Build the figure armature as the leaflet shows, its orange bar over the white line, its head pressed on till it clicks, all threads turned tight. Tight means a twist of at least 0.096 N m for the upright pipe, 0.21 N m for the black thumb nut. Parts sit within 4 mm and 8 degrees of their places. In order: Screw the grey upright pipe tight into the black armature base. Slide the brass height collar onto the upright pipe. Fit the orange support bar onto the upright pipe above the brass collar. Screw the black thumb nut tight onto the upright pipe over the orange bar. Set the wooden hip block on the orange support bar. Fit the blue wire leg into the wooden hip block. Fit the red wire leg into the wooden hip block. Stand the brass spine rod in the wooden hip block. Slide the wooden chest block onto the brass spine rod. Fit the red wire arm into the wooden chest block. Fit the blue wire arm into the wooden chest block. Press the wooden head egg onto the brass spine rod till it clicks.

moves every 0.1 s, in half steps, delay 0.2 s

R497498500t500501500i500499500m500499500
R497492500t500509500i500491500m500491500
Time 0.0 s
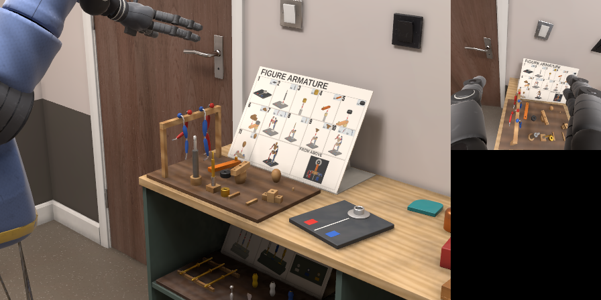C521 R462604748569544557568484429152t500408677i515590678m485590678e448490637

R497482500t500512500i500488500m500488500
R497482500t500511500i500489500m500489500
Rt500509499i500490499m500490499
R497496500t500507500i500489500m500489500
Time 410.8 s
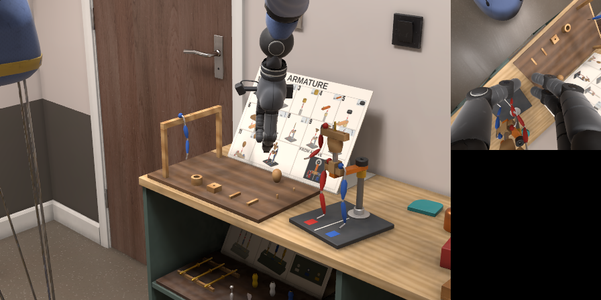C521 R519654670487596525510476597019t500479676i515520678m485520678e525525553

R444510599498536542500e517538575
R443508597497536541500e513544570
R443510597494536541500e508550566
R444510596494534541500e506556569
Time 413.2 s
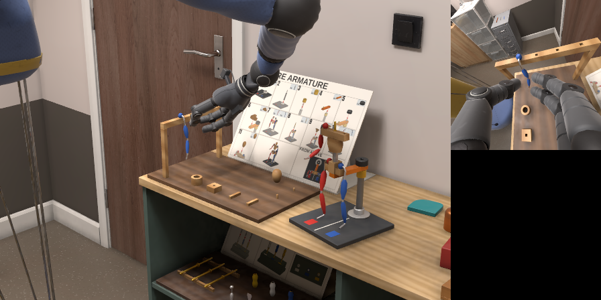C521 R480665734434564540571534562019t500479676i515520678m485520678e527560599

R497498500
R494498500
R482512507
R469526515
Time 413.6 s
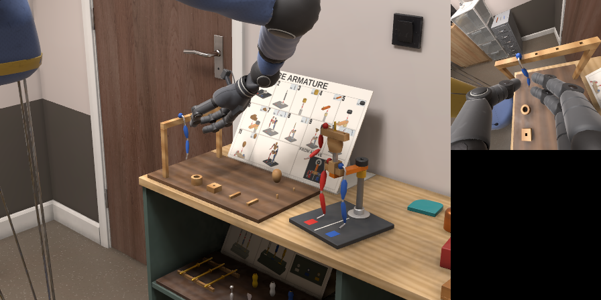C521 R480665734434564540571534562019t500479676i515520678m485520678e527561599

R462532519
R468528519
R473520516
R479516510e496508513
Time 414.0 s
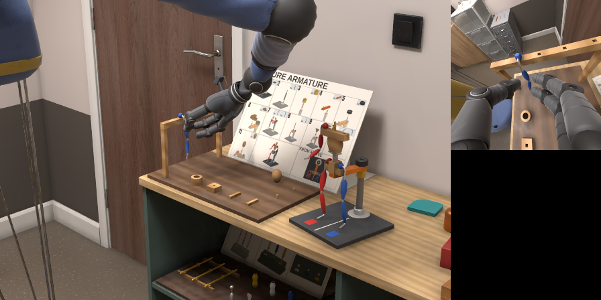C521 R474671738434564540571535562019t500479676i515520678m485520678e525566603

R485510507
R490504504501500499500
hold
hold
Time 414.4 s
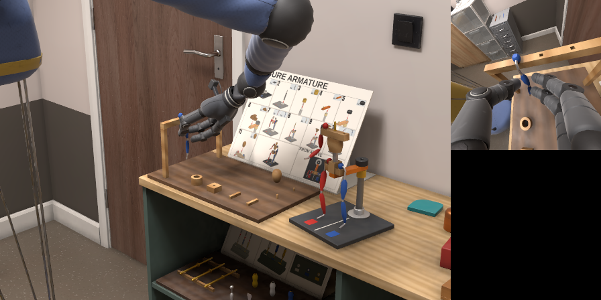C521 R471674739434564540571534562019t500479676i515520678m485520678e524567606

R497498500
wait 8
Rt500507500i500491500
hold
hold
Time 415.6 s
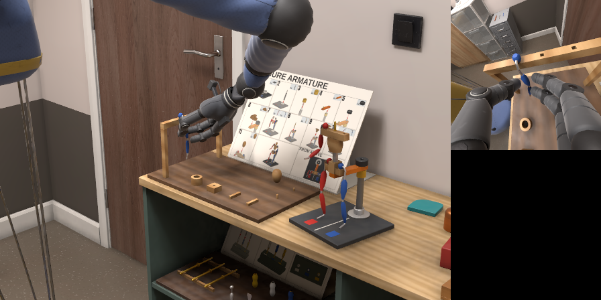C521 R471674739434564540571534562017t500480676i515519678m485520678e524567605

Ri500496500m500499500
Rt500502500i500496500
Rt500503500i500494500
Rt500505500i500492499
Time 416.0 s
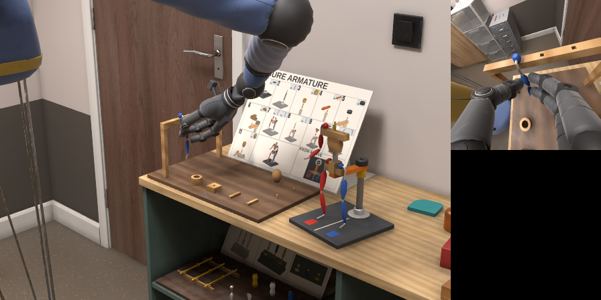C521 R471674739434564540571534562009t500485677i515513678m485520678e524567605

Ri500491498
Rt500506498i500491496
Rt500506497i500491495
hold
hold
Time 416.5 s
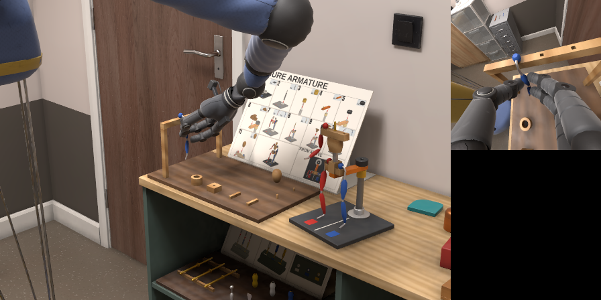C521 R471674739434564540571534562007t500486678i515511679m485520678e524567605

R497496500
R497492497
R497484497
R499480499
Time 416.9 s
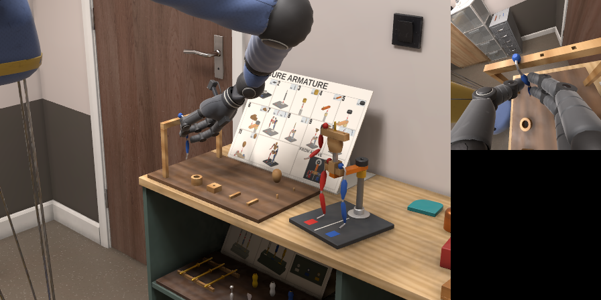C521 R471674739434564540571534562007t500486677i515512679m485520678e524567605

R501478496
R503480494
R504484493
R504488493
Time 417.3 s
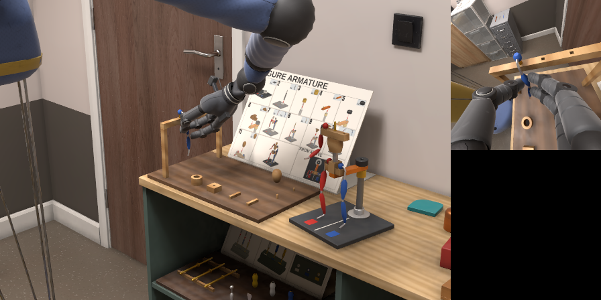C521 R472671738435564540571534562007t500486677i515512679m485520678e525566604

hold
hold
hold
hold
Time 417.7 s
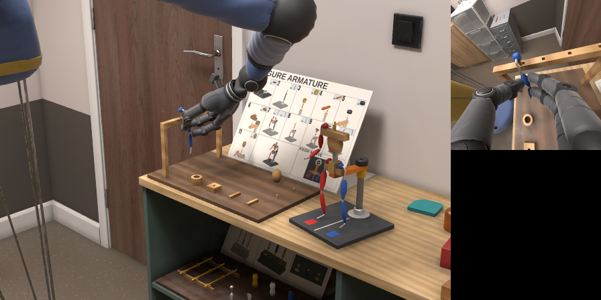C521 R473669737434564540571534562007t500486677i515511679m485520678e526564602

hold
R515458484
R533418468500502500500e516452452
R543398458500504500500e519438440
R539404457e513446443
R542404457501502501500e510450443
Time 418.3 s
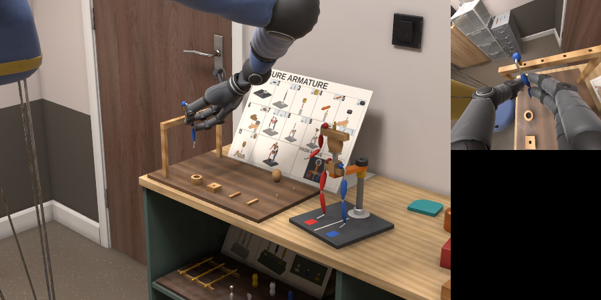C521 R476661734435564541571534561007t500486677i515511679m485520678e527560597

R544406457e507446440
R549412452500502503500e504448441
R550418448499502501500e502452441
R555424442499502501500e497452436
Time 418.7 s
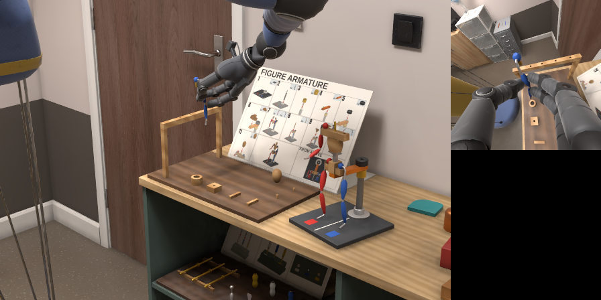C521 R487639724436564543573533560007t500486677i515511679m485520678e529545580

R561430439501502501500e496456438
R565442435501502501500e493464441
R568456432500504503500e492472445
R574470429e489472448
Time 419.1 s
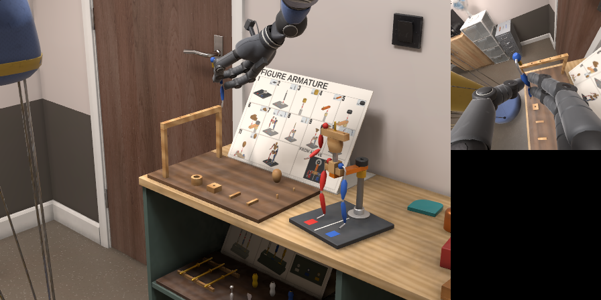C521 R498626713437563544574534558007t500486677i515511679m485519678e529538569

R575482428499504501500e489476454
R575490425500504500500e486482454
R579492423501504501500e488482461
R578500422500504503500e492486470
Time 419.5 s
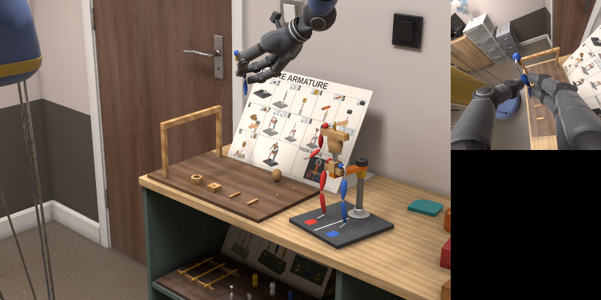C521 R513620698437562547576534556007t500486677i515511679m485520678e526532557

R579498423499504501500e490484476
R579498423500504500500e494484480
R578496425500504500500e496482487
R576498423500504500500
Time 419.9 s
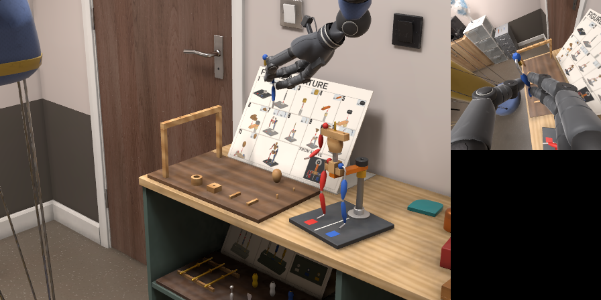C521 R530619682438561549577535553007t500486677i515511679m485519678e524529548

R578498425499504499500
R579498423500504500500
R578498425499504501500e512482522
R576500426499504501500e516478532
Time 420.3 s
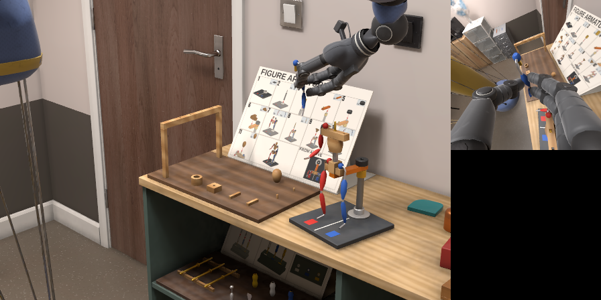C521 R548619665440560552579535551007t500486677i515511679m485519678e522525544

R574502429
R562516438499502499500
R549536452499502499500
R529562470
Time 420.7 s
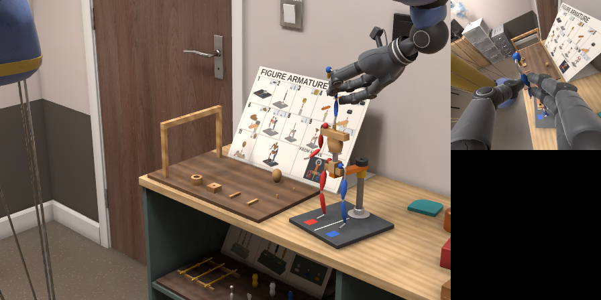C521 R566620648441559555580535548007t500486677i515511679m485520678e524522549

R514578486
R501586493
R496580499
R494564500499502499500e505536532
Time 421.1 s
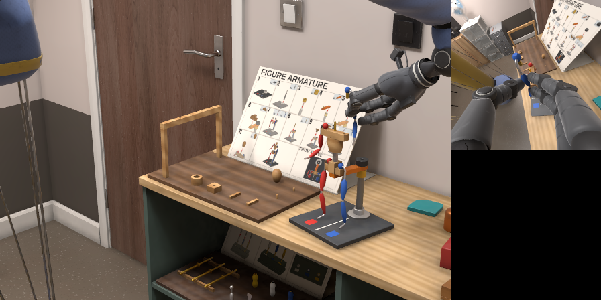C521 R573631642441559555581536547007t500486677i515511679m485520678e526526555

R494544500
R496522499
R494510500
R496502501
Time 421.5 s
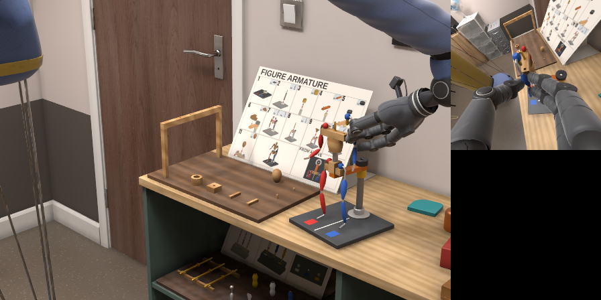C521 R573646641441560555581536547007t500486677i515511679m485520678e527532560

hold
hold
hold
hold
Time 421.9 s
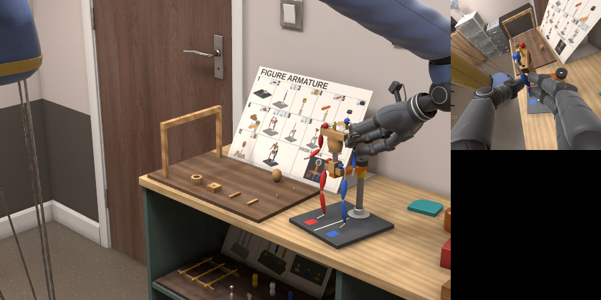C521 R573648641442560555581536547007t500486677i515511679m485520678e527534560

hold
hold
R492496500
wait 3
R493502504497498497500
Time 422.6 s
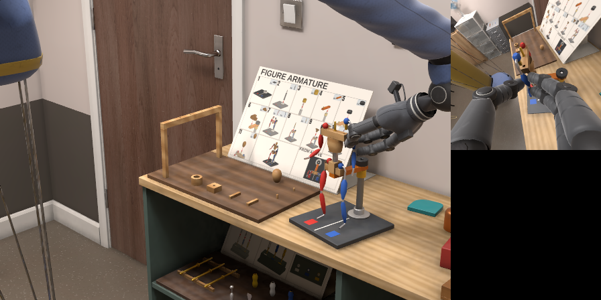C521 R572647641442560555581536547007t500486677i515511679m485520678e527534560

R490506507491498495500
R492506509491498495500
R493502504494498494500
R494500503
